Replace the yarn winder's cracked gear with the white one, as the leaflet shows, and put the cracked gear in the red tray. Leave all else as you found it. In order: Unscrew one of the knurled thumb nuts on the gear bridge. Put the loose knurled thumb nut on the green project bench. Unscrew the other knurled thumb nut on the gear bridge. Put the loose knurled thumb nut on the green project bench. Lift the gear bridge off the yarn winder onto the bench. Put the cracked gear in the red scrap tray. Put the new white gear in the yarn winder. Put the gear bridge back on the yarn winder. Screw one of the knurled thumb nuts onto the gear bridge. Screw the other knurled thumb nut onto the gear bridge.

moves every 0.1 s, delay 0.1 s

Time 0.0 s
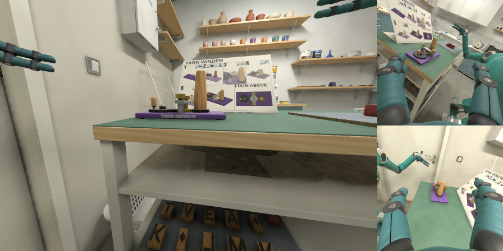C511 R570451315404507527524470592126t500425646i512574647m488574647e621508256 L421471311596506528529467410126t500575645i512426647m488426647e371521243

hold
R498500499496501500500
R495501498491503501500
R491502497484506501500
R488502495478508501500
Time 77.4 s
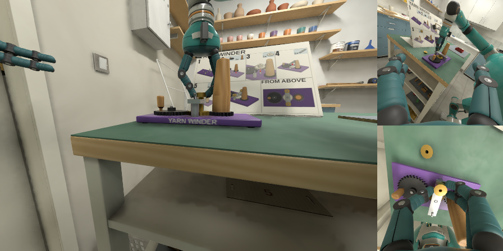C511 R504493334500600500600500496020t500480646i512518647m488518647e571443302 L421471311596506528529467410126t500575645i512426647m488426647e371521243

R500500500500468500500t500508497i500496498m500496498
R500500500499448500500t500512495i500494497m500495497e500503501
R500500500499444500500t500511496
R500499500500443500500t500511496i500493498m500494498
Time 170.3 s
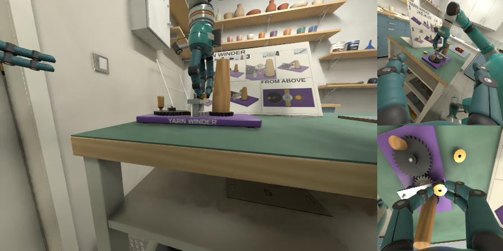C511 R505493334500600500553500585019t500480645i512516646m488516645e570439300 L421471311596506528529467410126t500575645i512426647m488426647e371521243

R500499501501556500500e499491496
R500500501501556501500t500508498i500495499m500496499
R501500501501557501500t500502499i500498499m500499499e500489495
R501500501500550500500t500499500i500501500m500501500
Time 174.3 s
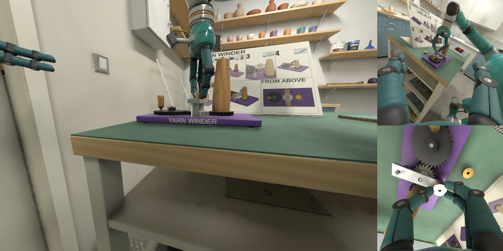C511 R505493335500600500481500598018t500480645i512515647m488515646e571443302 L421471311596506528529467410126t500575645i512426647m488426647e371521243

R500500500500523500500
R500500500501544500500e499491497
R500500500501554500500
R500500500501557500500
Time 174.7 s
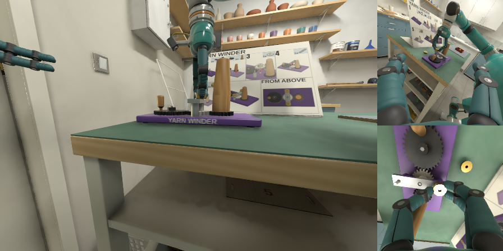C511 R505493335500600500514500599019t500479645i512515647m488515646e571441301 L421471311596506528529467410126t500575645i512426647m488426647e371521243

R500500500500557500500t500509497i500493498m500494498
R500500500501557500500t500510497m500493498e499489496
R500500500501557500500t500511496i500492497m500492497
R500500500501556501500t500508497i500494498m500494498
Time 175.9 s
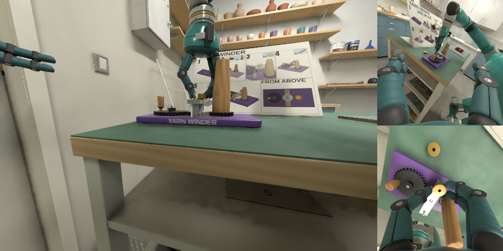C511 R505493335500600500587500550026t500476645i512519647m488519646e571438300 L421471311596506528529467410126t500575645i512426647m488426647e371521243

R500501500499444499500
R500500500499444500500t500504500i500495500m500496500e501507502
R500500500499443500500t500505500i500495500
R500500500500451500500t500505500i500495500m500495500
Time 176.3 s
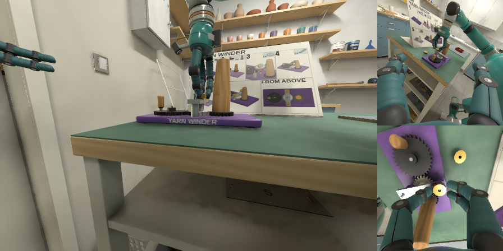C511 R505493335500600500531500595025t500478645i512520647m488520647e571440301 L421471311596507528529467410126t500575645i512426647m488426647e371521243

R500500500500491500500t500502499i500500499m500500499
R501500500500532500500t500506497i500497498m500498498e500494498
R500500501501552500500t500510496i500494498m500494498
R500500501501556500500t500508497i500495499m500495499
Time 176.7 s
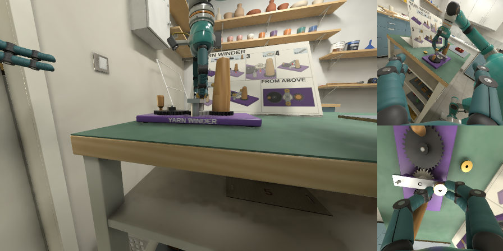C511 R505493334500600500514500599020t500479645i512517646m488517646e571441301 L421471311596506528529467410126t500575645i512426647m488426647e371521243

R500500501501557500500t500509497i500495499m500496499e499490496
R500500501501557500500i500495498m500496498
R500500501501556500500t500511496i500494498m500494498
R501500501501556501500t500508498i500496499m500495499
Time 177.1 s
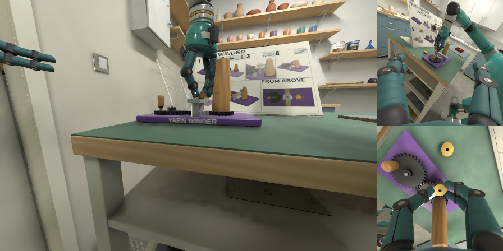C511 R505493334501600500588500547018t500480645i512515646m488516645e570437300 L421471311596506528529467410126t500575645i512426647m488426647e371521243

R501500501501557501500t500503500i500499500m500498500e499488495
R501500499500549500500t500499500i500502500m500500499
R501500499500511500500t500498500i500504501m500501500
R500500500500469500500i500503500
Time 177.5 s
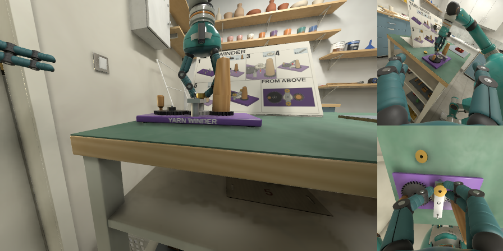C511 R505493335500600500598500480020t500479646i512515646m488517646e570433298 L421471311596506528529467410126t500575645i512426647m488426647e371521243

R500500500499448500500t500499499m500501500
R500500499499444499500
R500500499499443500500e501507503
R500500500500443500500
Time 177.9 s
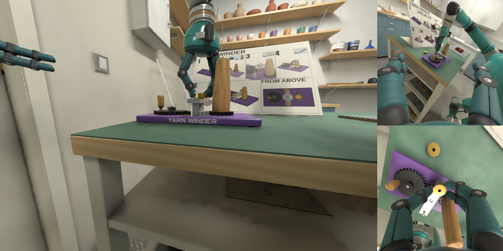C511 R505493334500600500587500550024t500477645i512518646m488518646e570438300 L421471311596506528529467410126t500575645i512426647m488426647e371521243

R500500500500444500500t500501500i500503500m500502500
R500501500499443499500t500502501i500498501m500498501
R499500500499443500500t500503501i500497501m500497501
R500500500499447500500t500504500e499504502
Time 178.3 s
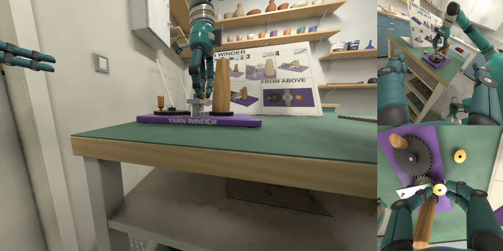C511 R505493334500600500521500598023t500478645i512518646m488518646e571442302 L421471311596506528529467410126t500575645i512426647m488426647e371521243

R500500500500467500500t500501500i500499500m500499500
R500500500500488500500t500505498i500496498m500497498
Rt500509497i500493497m500494498
Rt500510496i500492497m500493497
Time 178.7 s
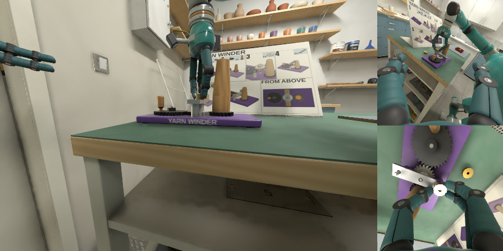C511 R505493334500600500481500598020t500479646i512517647m488516646e571442302 L421471311596506528529467410126t500575645i512426647m488426647e371521243

R500500500500504500500t500511496i500491497m500493498
R500500500500523500500t500513495i500490496m500492497
R500500501501544500500m500491497
R500499501501555500500t500514495i500489496m500490496
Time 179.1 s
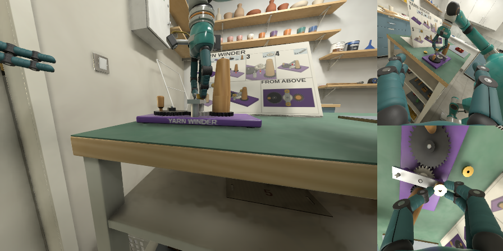C511 R504493334500600500504500600017t500481645i512515646m488515646e571441301 L421471311596506528529467410126t500575645i512426647m488426647e371521243

R501499500501557500500i500491497m500489496
R500500500500500500500
Ri500494498m500487496
hold
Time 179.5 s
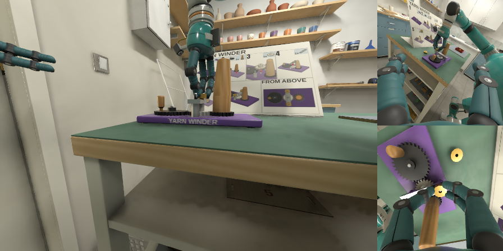C511 R504493335500600500544500590016t500481645i512512645m488517646e571441301 L421471311596506528528467410126t500575645i512426647m488426647e371521243

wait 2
Rt500513495m500488495
Rt500506498i500497499m500494498
Rt500499500i500501500m500501500
Rt500498500i500502500m500502500
R502499500t500500499i500501500m500501500
R501491500t500499500i500501500m500501500
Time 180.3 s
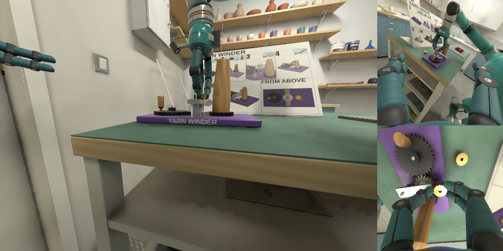C511 R504493335500600500535500594021t500479645i512515646m488518647e570441301 L421471311596506528529467410126t500575645i512426647m488426647e371521243

R500482501500501500500t500497500i500503500m500503500
R498477505500505500500t500496500i500504500m500504500
R496480509500511500500t500498500i500507500m500504500e489488497
R494489512500520500500m500503500e487490498
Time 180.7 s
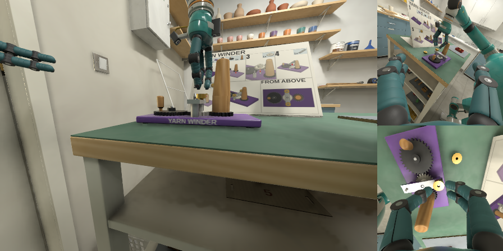C511 R504486336500600500540500592027t500475645i512518646m488521647e569439301 L421471311596506528529467410126t500575645i512426647m488426647e371521243

R494496513500528500500
R493500515501532500500
R492502517501533500500
R492502518501533500500
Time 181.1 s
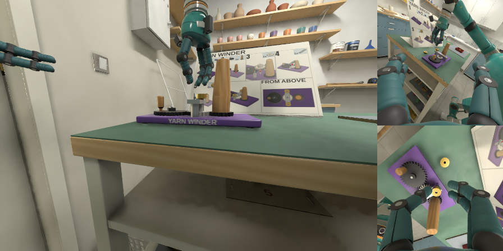C511 R501484342500600500574500568030t500475645i512523646m488523647e563436301 L421471311596506528529467410126t500575645i512426647m488426647e371521243

R493502518501533500500
R494503515501532500500
R495506512500529500500
R496514509500518500500
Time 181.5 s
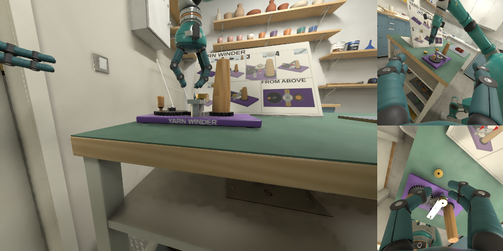C511 R498485349500600500597500526031t500475645i512523646m488523647e555437302 L421471311596506528529467410126t500575645i512426647m488426647e371521243

R497522507
R498523504
R499519501
R500513500
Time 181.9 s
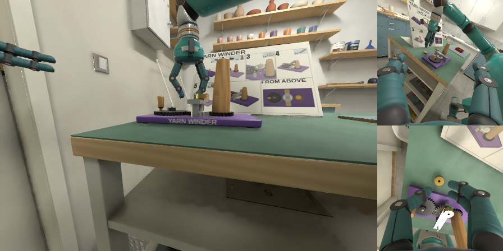C511 R497494352500600499599500515031t500475645i512523646m488523647e553441303 L421471311596506528529467410126t500575645i512426647m488426647e371521243

R501506500
R500502500
hold
hold
hold
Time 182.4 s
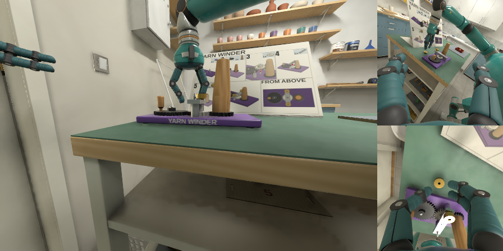C511 R497496352500600499599500515031t500475645i512523646m488523647e554443304 L421471311596506528529467410126t500575645i512426647m488426647e371521243

R499508499
R498516498
R499518499
R499516499e500502501
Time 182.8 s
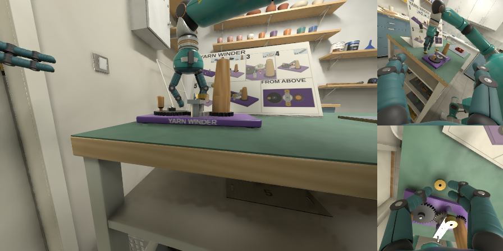C511 R497501351500600499599500515031t500475645i512523646m488523647e554444304 L421471311596506528529467410126t500575645i512426647m488426647e371521243

R499513499e501501500
R499510500t500503501i500497501m500496500e502503500
R500506500t500509501i500496501m500495500e502505501
R500502500t500504500i500496500m500495500e501502500
